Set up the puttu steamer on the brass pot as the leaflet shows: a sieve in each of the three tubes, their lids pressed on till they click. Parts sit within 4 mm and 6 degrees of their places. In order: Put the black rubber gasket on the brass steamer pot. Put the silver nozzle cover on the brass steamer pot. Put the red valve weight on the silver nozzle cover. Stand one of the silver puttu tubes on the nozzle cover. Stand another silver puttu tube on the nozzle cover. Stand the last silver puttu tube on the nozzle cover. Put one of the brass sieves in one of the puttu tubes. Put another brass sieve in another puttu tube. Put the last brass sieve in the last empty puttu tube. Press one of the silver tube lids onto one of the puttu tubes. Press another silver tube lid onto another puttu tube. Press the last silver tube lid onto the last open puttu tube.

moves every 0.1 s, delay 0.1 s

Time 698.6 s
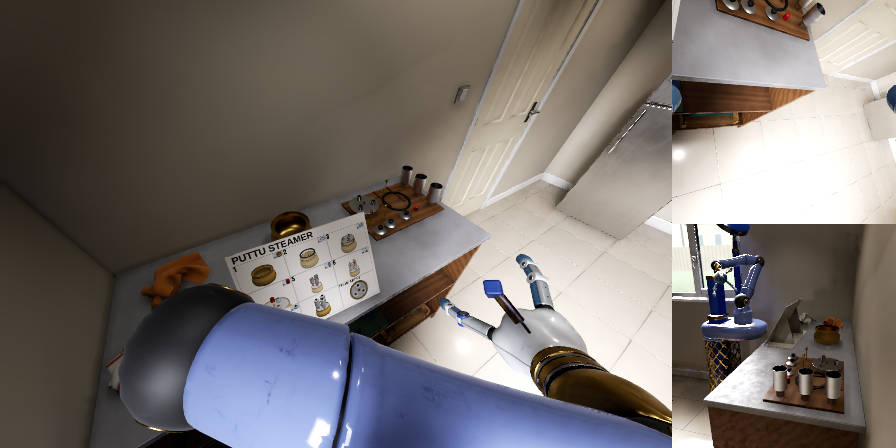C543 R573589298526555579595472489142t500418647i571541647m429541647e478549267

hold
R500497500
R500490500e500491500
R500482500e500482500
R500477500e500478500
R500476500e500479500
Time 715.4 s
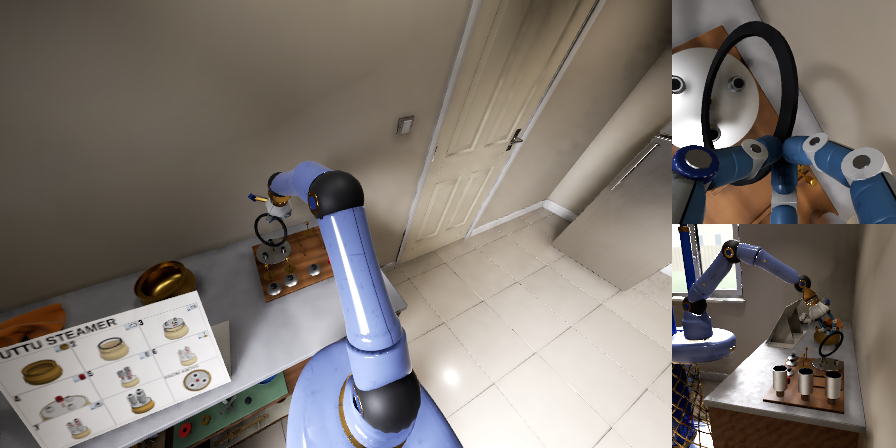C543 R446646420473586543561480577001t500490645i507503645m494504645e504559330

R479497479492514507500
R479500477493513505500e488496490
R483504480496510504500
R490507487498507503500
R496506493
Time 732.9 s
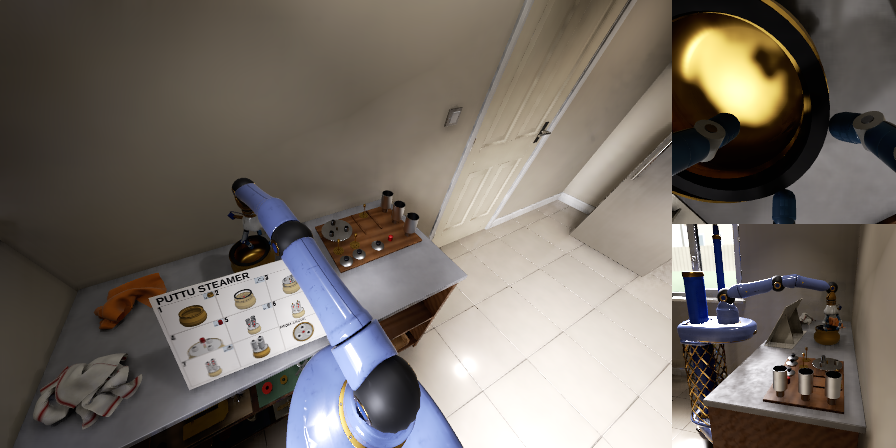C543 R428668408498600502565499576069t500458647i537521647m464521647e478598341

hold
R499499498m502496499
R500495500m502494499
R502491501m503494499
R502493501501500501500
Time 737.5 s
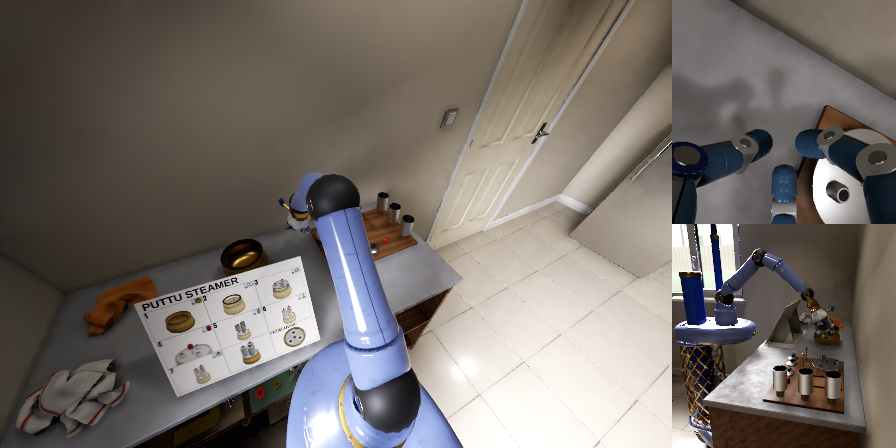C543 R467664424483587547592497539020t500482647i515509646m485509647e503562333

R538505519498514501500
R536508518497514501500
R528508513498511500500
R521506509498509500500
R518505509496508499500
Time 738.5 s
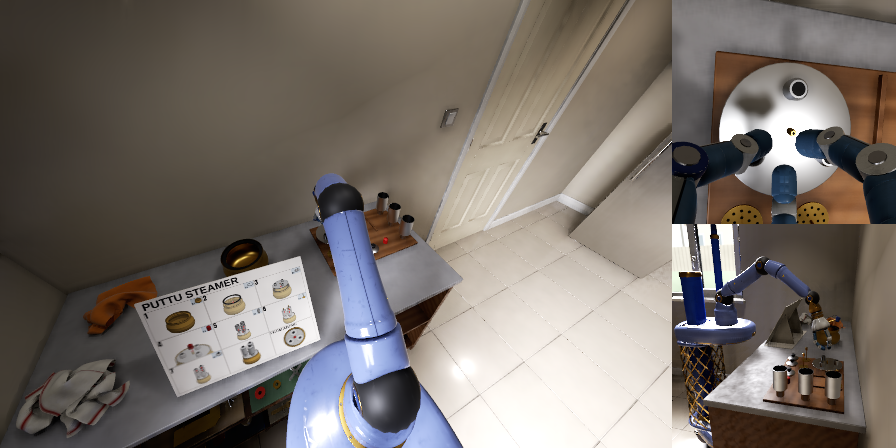C543 R497671438502593536600497501020t500482647i515509646m485509647e506574344

R507506503
hold
R500500500500500500500
hold
hold
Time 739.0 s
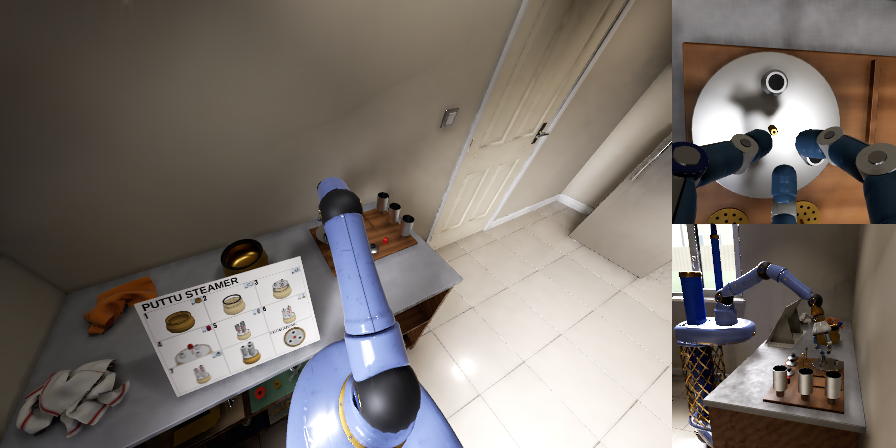C543 R500674440505594533600495497020t500482647i515509646m485509647e506579346

R499508502496500499500
R499516504492500499500
R499520505491500499500
R499519503492500499500
R499518501495500499500
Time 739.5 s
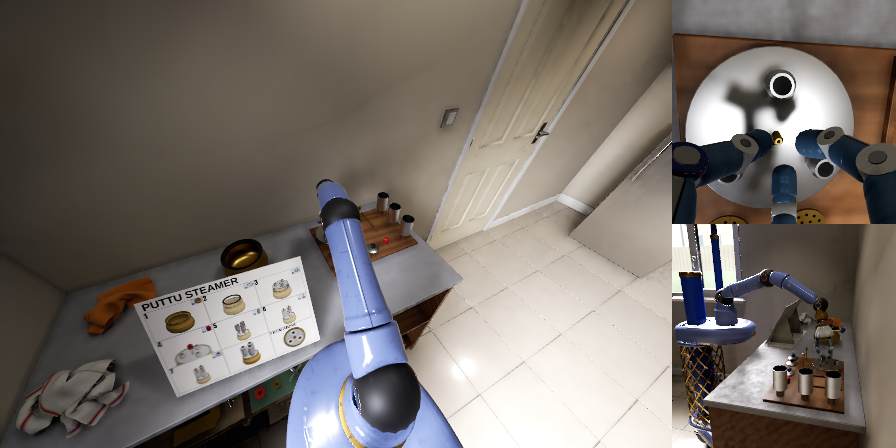C543 R500679441507597524600494497020t500482647i515509646m485509647e506588350

R500517501t500503500i498499500m502498500
R500510500t500505500i496498500m504497500
R500503500501499500500t500505500i496497500m504497500
Rt500505500i496497500m505498500
R500499500500498500500t500505500i496497500m505498500
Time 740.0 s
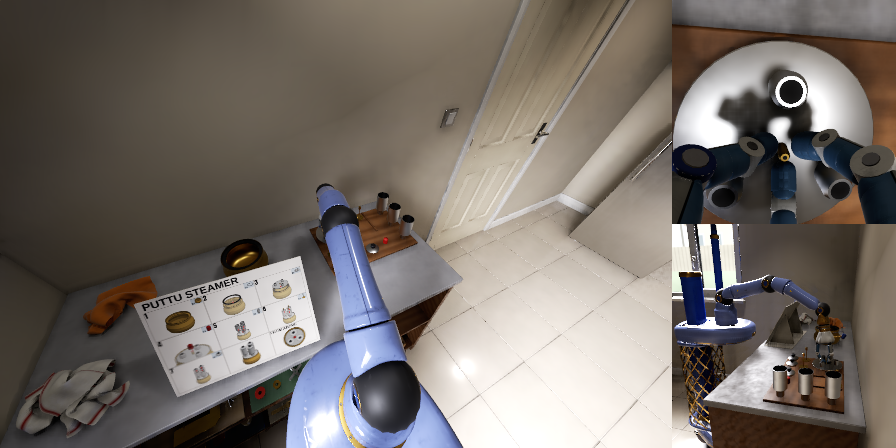C543 R500686441508598520600493498011t500487647i512507647m488507647e506596353

Rt500505500i496498500m505497500
R500499500500499500500t500501500i495498500m505497500
R500500500500499500500t500503498i497498498m504498498
R500500500500498500500t500507496i492495495m509495494
Rt500512494i487492491m513492490
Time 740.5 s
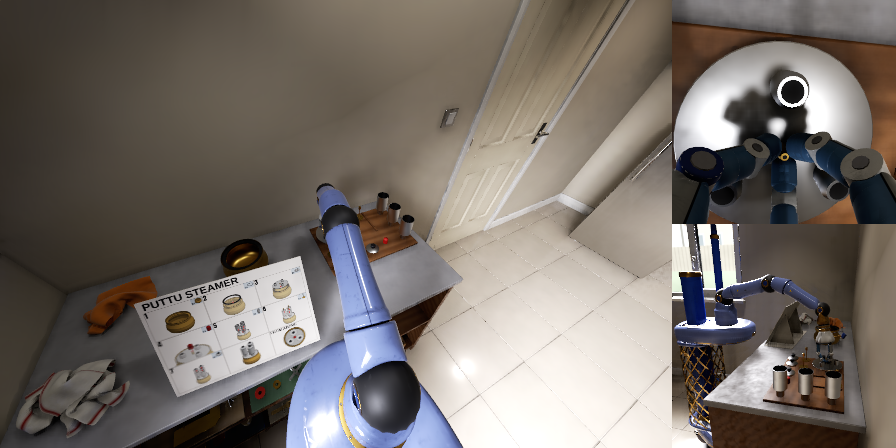C543 R500686441507598520600493501005t500490647i509505647m491505648e506596353

R500500500500499500500t500512494i486492491m514492491
R500499500500499500500t500511494
R500499500500498500500
hold
R500498499500499500500
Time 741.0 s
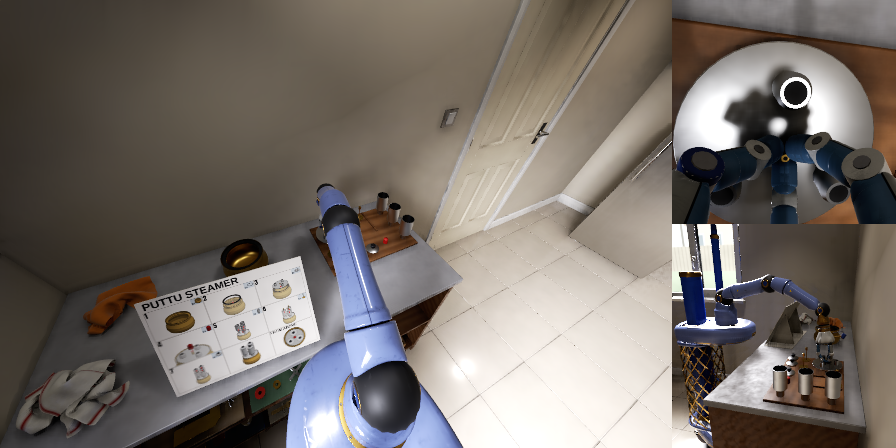C543 R500686441507598520600493504003t500491646i508505646m492505647e507596353

R500491499
R501482500
R501476500
R500475500
R500483500
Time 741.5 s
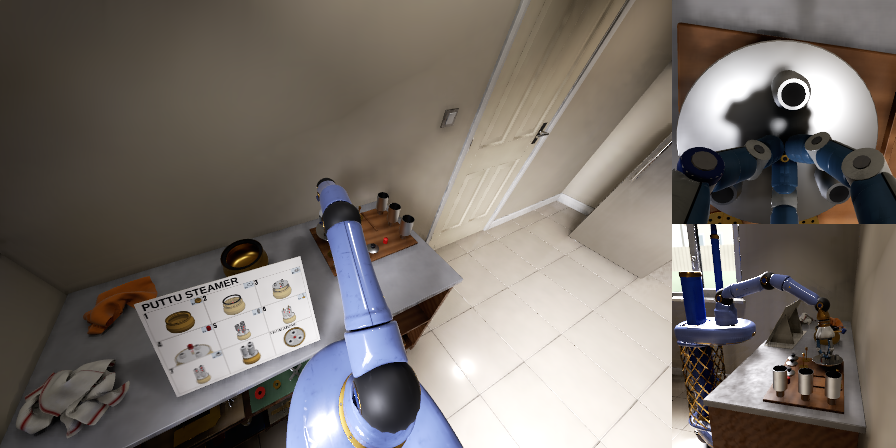C543 R500679441506598520600493504003t500491646i508505646m492505647e507592352

hold
R500499500
hold
R499498498
R494494495501498500500
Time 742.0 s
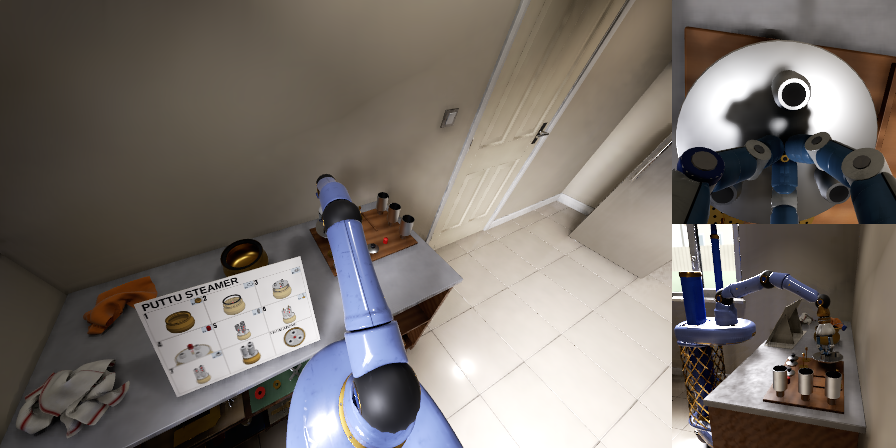C543 R500676441506598520600493504003t500491646i508505646m492505647e507590352

R488490491502495501500
R479487484505492502500e499467485
R474486479509489503500
R472486477511487504500
R473487477512487504500
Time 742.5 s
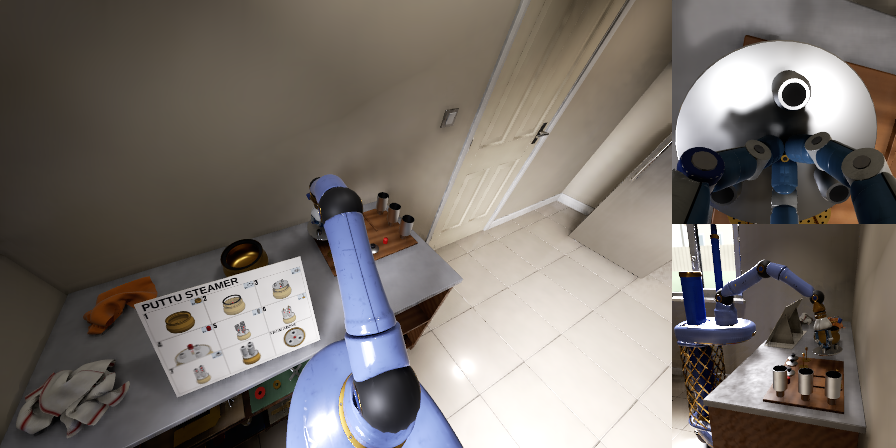C543 R490671434500595530598495518003t500491646i508505646m492505647e506577345

R475488479513487504500
R475488479513486503500
R475488479512486502500
R474488479510486501500
R477490482508487500500
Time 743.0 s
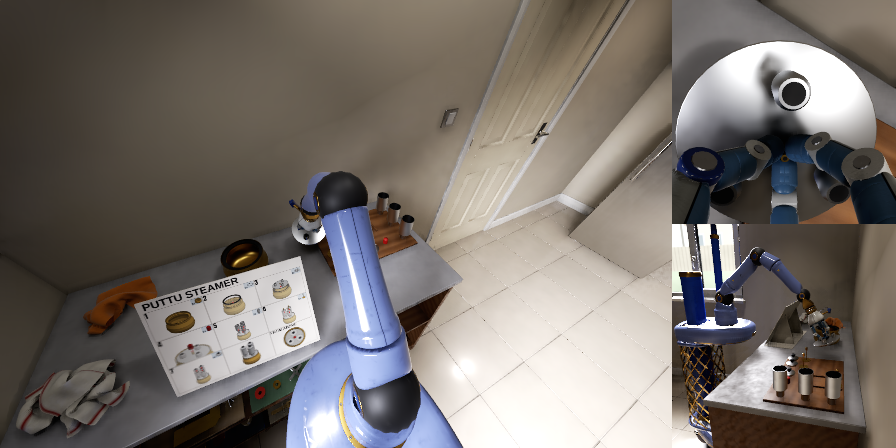C543 R477665425486586549592493539003t500491646i508505646m492505647e506561333

R481492485505489499500
R483493488503491498500
R482492488502491497500i488492492m513491491
R478490483502488496500
R472488478502485495500
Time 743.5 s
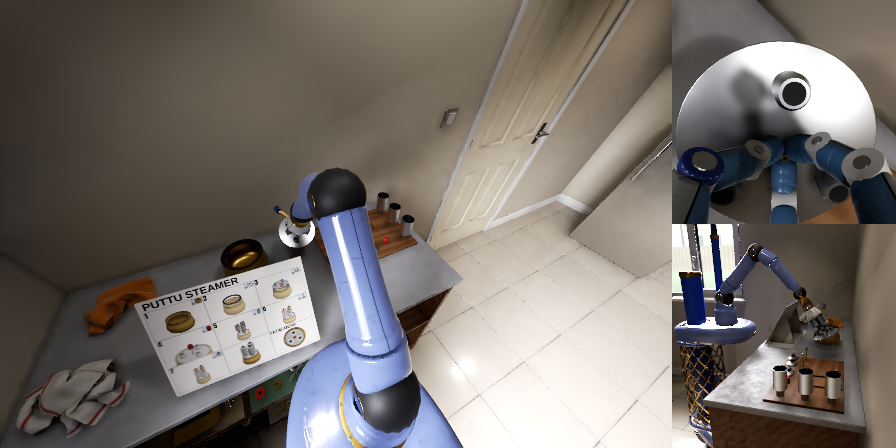C543 R466661417478582553582486556003t500491646i508505646m492505647e504556327

R469487477503483494500
R468488477503483494500
R472490479502484495500
R476492482502487496500
R481493487501490497500
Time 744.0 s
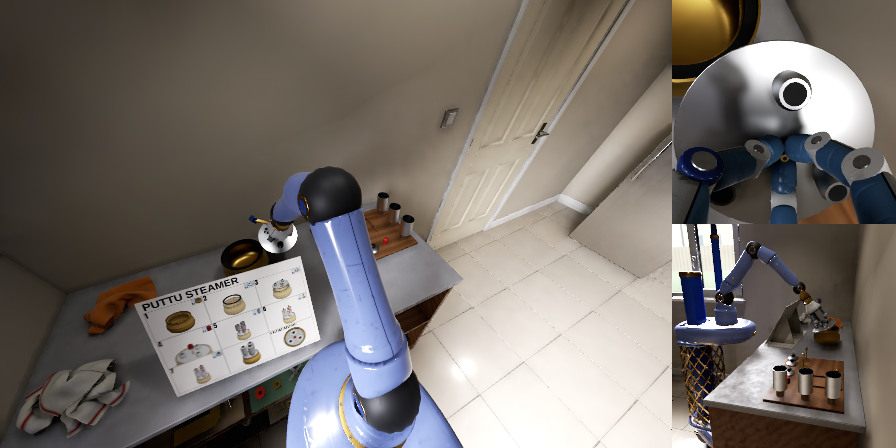C543 R449655405471582549560476576003t500491646i508504646m492505646e502552321

R483495488500492497500
R481495486498490495500
R475493483497487493500
R474494482494486492500e499506508
R473495482492487491500e497510512
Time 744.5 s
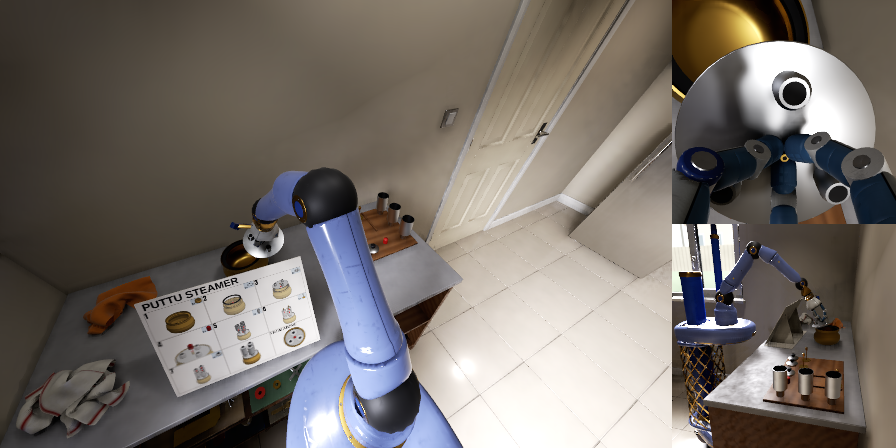C543 R438652397469586542541472587003t500491646i509504646m492505646e500551319

R474496483491487491500
R474498483490488491500
R473502482490488491500
R473505482490488492500
R475510484491490493500
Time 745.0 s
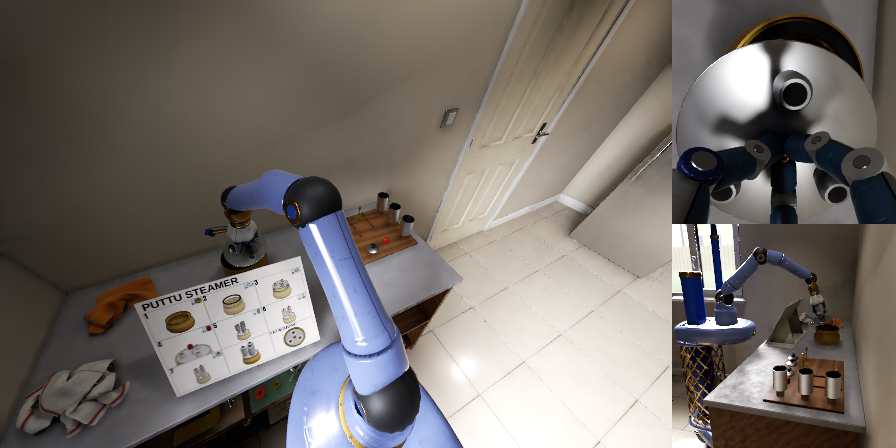C543 R422652385479596517512485598003t500491646i509504646m492505646e495559326

R479514486494491495500
R486516491496493497500
R493514495498496499500
R498508498500498500500
hold
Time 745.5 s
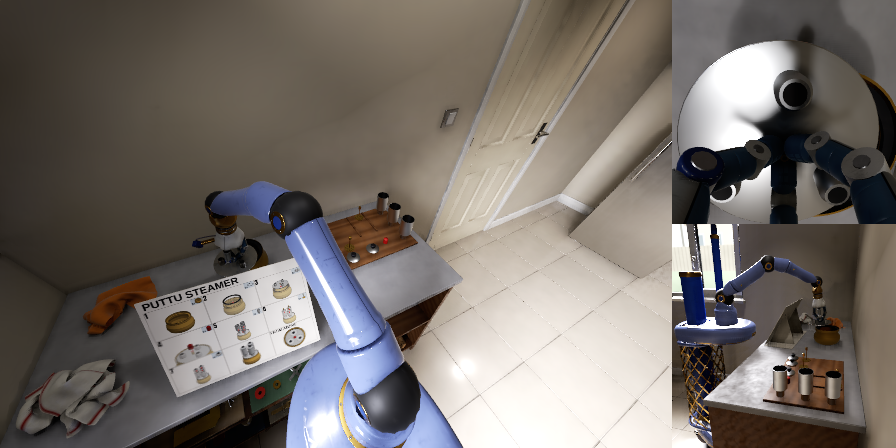C543 R414659380484599506499494600003t500491646i509504646m492505646e486570330

R500499499
hold
R500500502
R500501512499500498500
R499502523498500497500
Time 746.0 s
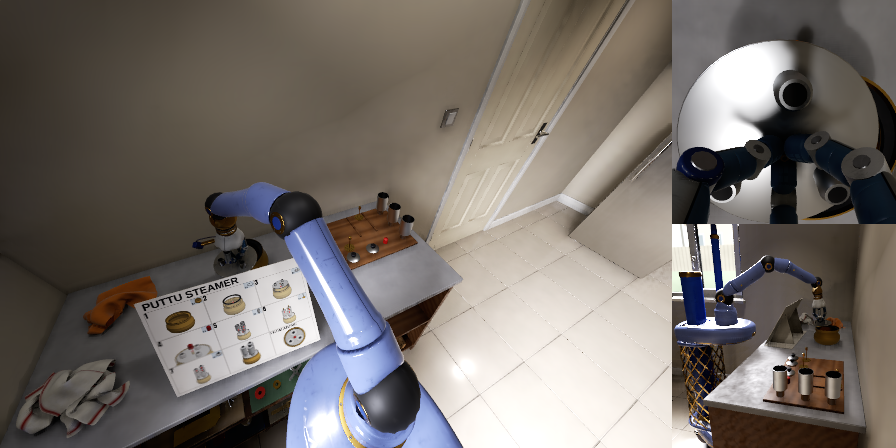C543 R414660381485599506498493600003t500491646i509504646m492505646e485570331

R498503529498500497500
R498505529498500497500
R499507519
R500510509500500499500
R501511502
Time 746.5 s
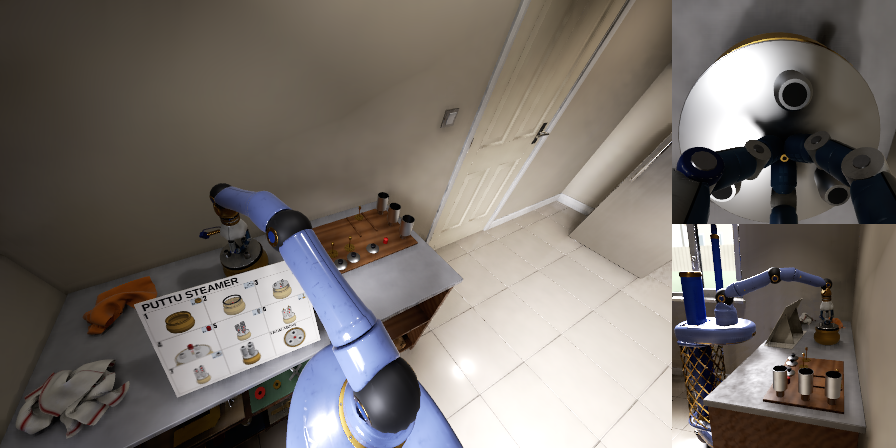C543 R413663393490599502498497600003t500491646i509504646m492505646e479586336

R500511500
R500506500
hold
R500499500
hold
hold
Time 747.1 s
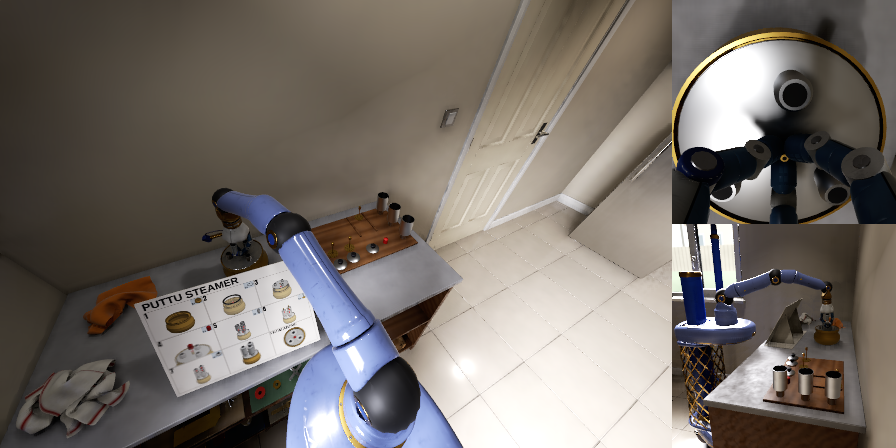C543 R413668393490599503498497600003t500491646i509504646m492505646e478588337

R500500499t500508496i490495494m510494494
R500500500500499500500t500503499i497498498m503498498
Rt500499500i501500500m499500500
R500498500500499500500t500499500i501500500m499500500
R501489500t500498500i502501500m499501500
R502480500t500501499i499500499m501500499
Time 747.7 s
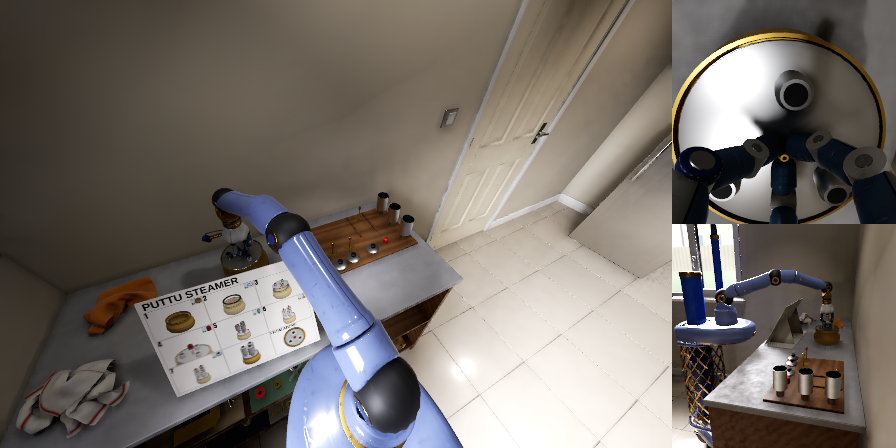C543 R413667393490599503497497600007t500489647i510505647m490505647e478589337

R506477500501501500500t500497500i502501500m498501500
R512479502502503501500t500492500i507505500m493504500
R526481506505506503500t500487500i510507500m489506500
R539483509508509506500
R545486508510511507500e542451486
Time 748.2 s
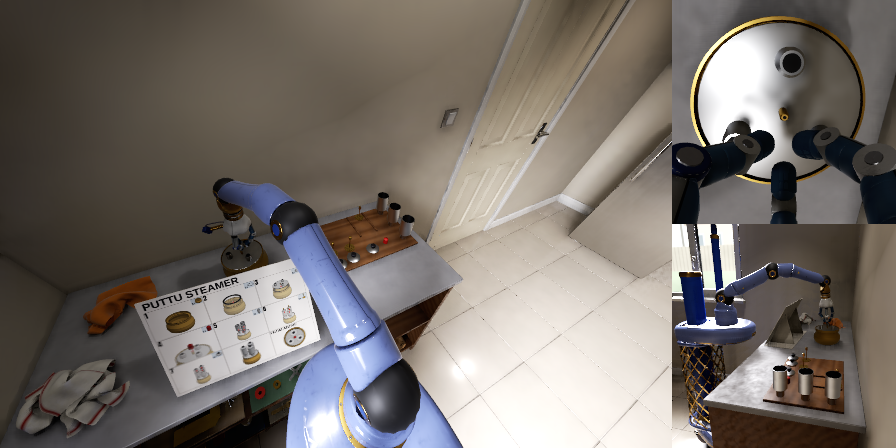C543 R419657395488599507501493600020t500482647i515509646m485508646e485577335

R545491508511511508500
R543496508512511508500
R543498508512511508500
R543499508511512508500
R543500508510512507500
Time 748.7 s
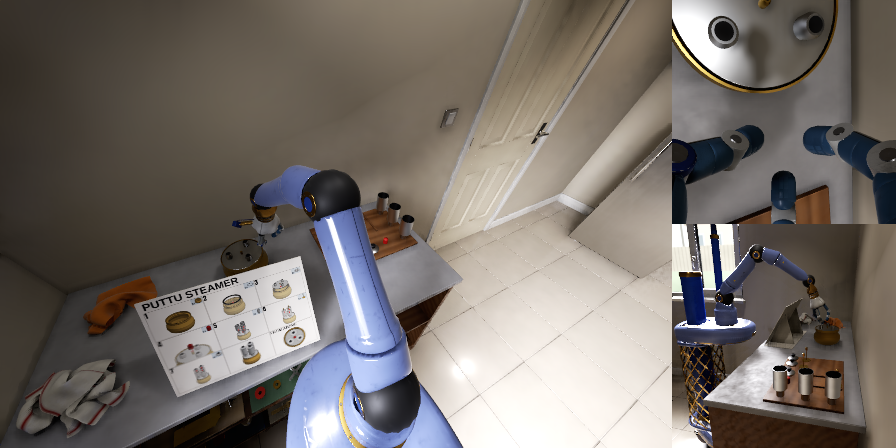C543 R442652400477592532524473593032t500476646i520512646m479512646e503555326

R537501507508511506500
R531502507505509504500
R526502506503508503500
R526502506502509503500
R535503508501511503500
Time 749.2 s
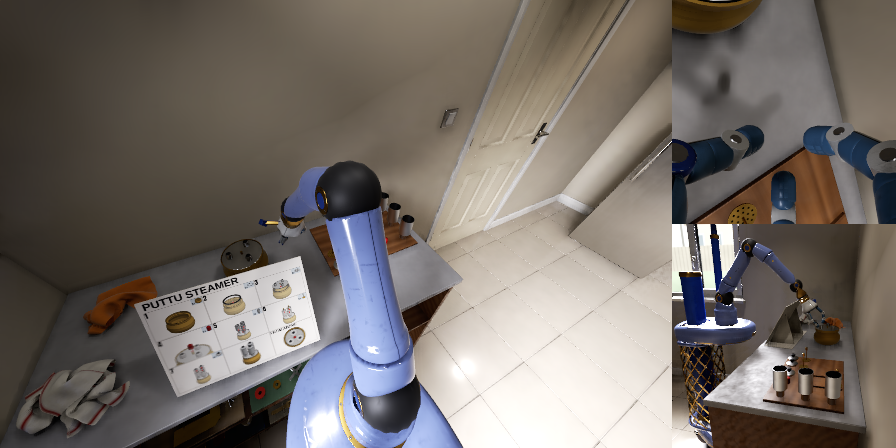C543 R461653405476584548544466583032t500476646i520512646m479512646e509549319

R545505511500514503500
R550506512499516503500
R551506512499516503500
R551506512499517504500
R551508512499517504500
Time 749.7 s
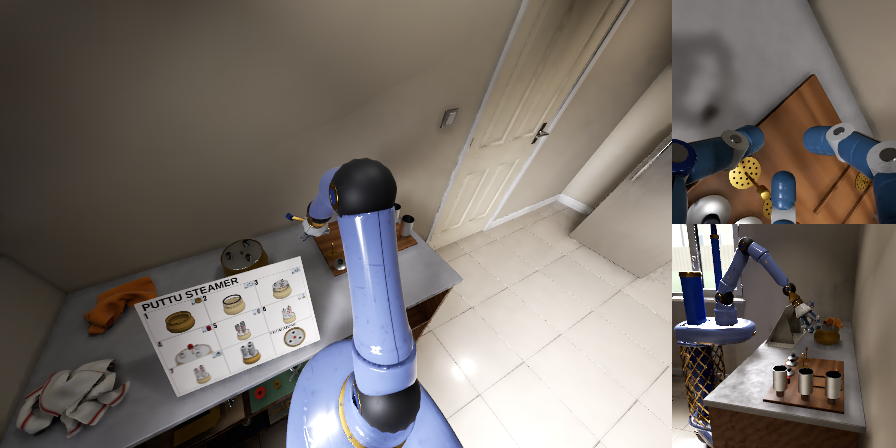C543 R485655410484583554566469568032t500476646i520512646m479512646e515548320

R550508513499517503500
R548508512498516503500
R541507510498513502500
R532506508498510501500
R526504507497509501500
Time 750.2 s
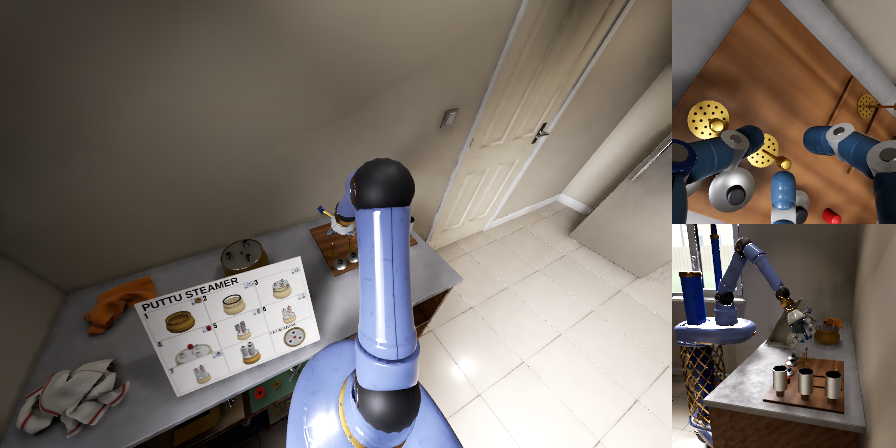C543 R511660416494584554585476546032t500476646i520512646m479512646e522550324

R526504506496509500500
R533506508494511500500e510509510
R540509511492513500500
R546510513491514500500
R547511513490514500500
